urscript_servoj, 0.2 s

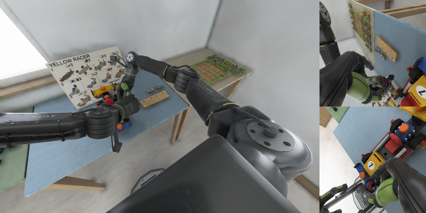R joints 74 23 -69 53 113 -96 20, 485 -77 169, -86 30 -41, 51 57 -65, 18, tips 15 25 124, 15 70 125, 6 45 62, -10 43 56, -22 41 51. L joints 99 16 -107 124 29 -60 16, 432 -76 200, 82 4 -58, 6 99 16, 35, tips 15 -12 125, 15 -81 126, 6 -44 73, -10 -40 66, -22 -39 59. Torso joints 366. Base. Camera 88 -41 588, 53 -33 -78, -53 -85 0
servoj([1.2849, 0.3960, -1.2053, 0.9335, 1.9753, -1.6685, 0.3489]) # right
rq_move(208) # right
set_thumb([0.015, 0.025, 0.124]) # right
set_index([0.015, 0.070, 0.125]) # right
set_middle([0.006, 0.045, 0.062]) # right
set_ring([-0.010, 0.043, 0.056]) # right
set_little([-0.022, 0.041, 0.051]) # right
servoj([1.7297, 0.2862, -1.8673, 2.1700, 0.5030, -1.0465, 0.2802]) # left
rq_move(162) # left
set_thumb([0.015, -0.012, 0.125]) # left
set_index([0.015, -0.081, 0.126]) # left
set_middle([0.006, -0.044, 0.073]) # left
set_ring([-0.010, -0.040, 0.066]) # left
set_little([-0.022, -0.039, 0.059]) # left
set_torso([0.366])
set_base([0.000, 0.000, 0.0000])

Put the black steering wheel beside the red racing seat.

servoj([1.2895, 0.3891, -1.2089, 0.9217, 1.9726, -1.6760, 0.3428]) # right
rq_move(248) # right
set_thumb([0.016, 0.036, 0.122]) # right
set_index([0.016, 0.058, 0.122]) # right
set_middle([0.006, 0.045, 0.063]) # right
set_little([-0.021, 0.040, 0.052]) # right
servoj([1.7473, 0.2566, -1.9018, 2.1436, 0.5039, -1.0337, 0.2147]) # left
rq_move(189) # left
set_thumb([0.016, -0.021, 0.123]) # left
set_index([0.016, -0.071, 0.124]) # left
set_ring([-0.010, -0.040, 0.064]) # left
set_little([-0.021, -0.039, 0.058]) # left
set_base([0.000, 0.000, -0.0003])
